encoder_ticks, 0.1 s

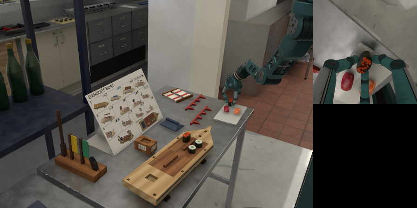R joints 55 30 56 37 -69 109, 415 -366 38, -1 0 -100, -99 -13 1, 32, tips 0 -24 154, 22 13 153, -21 12 154. Torso joints 766. Base. Camera -26 1218 831, 46 -76 -46, -85 -53 2
2669,2390,2682,2470,1258,3292,32,0,-24,154,22,13,153,-21,12,154,766,0,0,2048

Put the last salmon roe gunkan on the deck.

2669,2390,2682,2470,1258,3292,15,0,-18,151,15,9,150,-15,9,150,766,0,0,2048
